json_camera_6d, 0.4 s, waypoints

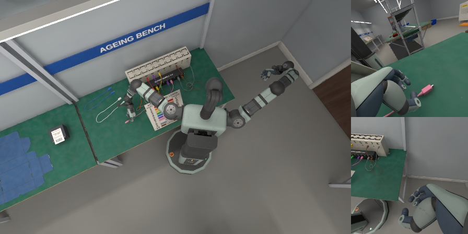R 646 -284 1540, -50 70 51, -10 -63 77, 10, tips 15 24 91, 14 56 92, 5 36 62, -8 34 55. L -393 15 1751, -37 52 77, -61 -76 22, 10, tips 15 -24 91, 14 -55 91, 5 -37 62, -8 -34 55. Base. Camera 2523, 2 -30 -95
{"right": {"position": [0.646, -0.284, 1.540], "rotation": [-0.858, -0.337, -0.388, -0.097, -0.634, 0.767], "gripper": 0.010, "thumb": [0.015, 0.024, 0.091], "index": [0.014, 0.056, 0.092], "middle": [0.005, 0.036, 0.062], "ring": [-0.008, 0.034, 0.055]}, "left": {"position": [-0.393, 0.015, 1.751], "rotation": [-0.700, 0.389, -0.599, -0.612, -0.758, 0.223], "gripper": 0.010, "thumb": [0.015, -0.024, 0.091], "index": [0.014, -0.055, 0.091], "middle": [0.005, -0.037, 0.062], "ring": [-0.008, -0.034, 0.055]}, "base": [0.000, 0.000, 0.000]}

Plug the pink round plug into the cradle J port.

{"right": {"position": [0.646, -0.284, 1.540], "rotation": [-0.857, -0.338, -0.389, -0.098, -0.634, 0.767], "gripper": 0.010, "thumb": [0.015, 0.024, 0.091], "index": [0.014, 0.055, 0.092], "middle": [0.005, 0.036, 0.062], "ring": [-0.008, 0.034, 0.055]}, "left": {"position": [-0.399, 0.036, 1.789], "rotation": [-0.707, 0.384, -0.594, -0.607, -0.760, 0.231], "gripper": 0.009, "thumb": [0.015, -0.025, 0.091], "index": [0.015, -0.055, 0.091], "middle": [0.004, -0.037, 0.062], "ring": [-0.008, -0.034, 0.055]}, "base": [0.000, 0.000, 0.000]}
